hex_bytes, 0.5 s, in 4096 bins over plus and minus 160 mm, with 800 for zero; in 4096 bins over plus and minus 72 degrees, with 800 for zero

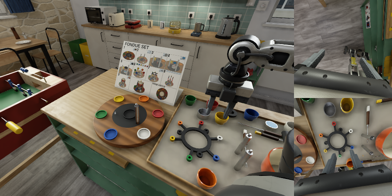R 237 319 340, 0 100 1, 91 0 -41, 42. L -436 219 -33, 0 100 0, 82 0 57, 110. Base. Head -34 37. Camera 506, 0 61 80, 100 0 0

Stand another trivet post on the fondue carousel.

840D218E780A7F95409E0800800800800800800000800800800800800
